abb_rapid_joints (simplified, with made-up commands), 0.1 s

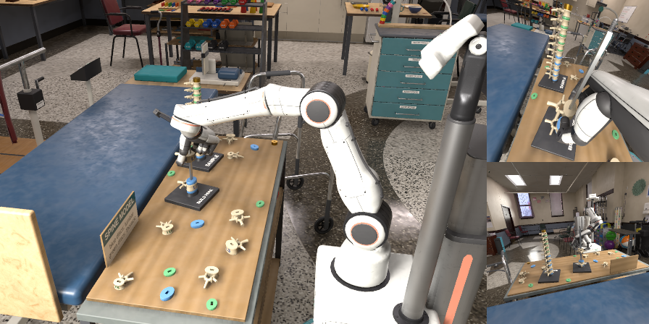R joints 13 19 91 -68 75 101, 658 -296 173, 31 -15 -94, -32 -95 5, 28, tips 24 33 155, 24 99 156, 9 64 89, -14 61 79, -31 59 72. Torso joints 357. Base. Camera 229 1028 903, 15 -87 -48, -98 -17 0
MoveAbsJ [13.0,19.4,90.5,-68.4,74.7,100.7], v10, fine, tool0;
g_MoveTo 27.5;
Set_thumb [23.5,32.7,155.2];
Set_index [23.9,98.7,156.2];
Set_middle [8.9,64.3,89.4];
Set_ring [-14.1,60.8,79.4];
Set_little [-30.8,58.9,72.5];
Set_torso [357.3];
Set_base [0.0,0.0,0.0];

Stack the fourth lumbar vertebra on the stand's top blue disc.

MoveAbsJ [13.1,21.8,94.4,-69.1,69.6,107.7], v400, fine, tool0;
g_MoveTo 12.1;
Set_thumb [24.5,38.1,154.2];
Set_index [24.6,93.3,154.8];
Set_middle [8.9,63.7,89.7];
Set_ring [-14.5,60.5,79.2];
Set_little [-30.0,58.5,73.1];
Set_base [0.0,-0.1,0.0];
